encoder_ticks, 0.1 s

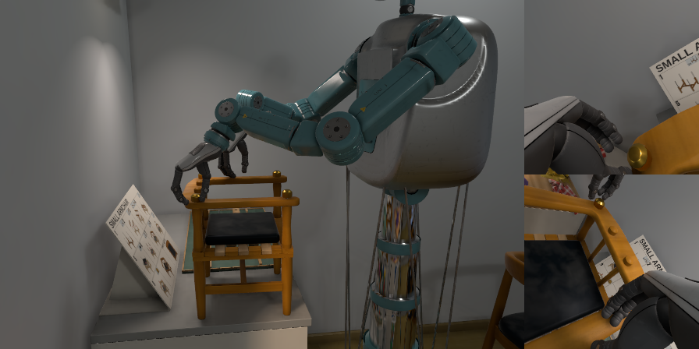R joints 41 28 -45 98 42 -83 15, 466 -140 1105, -19 -10 -98, 85 49 -21, 28, tips 15 25 125, 23 68 125, 6 68 125. L joints 47 9 -44 73 4 -85 60, 582 141 1103, 0 0 -100, -91 -41 0, 28, tips 14 -25 124, 24 -68 125, 6 -68 125. Torso joints 551. Base. Camera 494 1166 1387, -8 -97 -22, -100 8 -1
2513,2371,1535,3161,2528,1107,2223,28,15,25,125,23,68,125,6,68,125,2580,2152,1552,2877,2092,1082,2736,28,14,-25,124,24,-68,125,6,-68,125,551,0,0,2048

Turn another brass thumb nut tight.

2510,2364,1524,3138,2524,1108,2217,37,15,25,124,26,87,127,6,69,125,2578,2129,1543,2877,2078,1068,2749,27,14,-26,124,24,-68,125,6,-68,125,550,0,0,2048
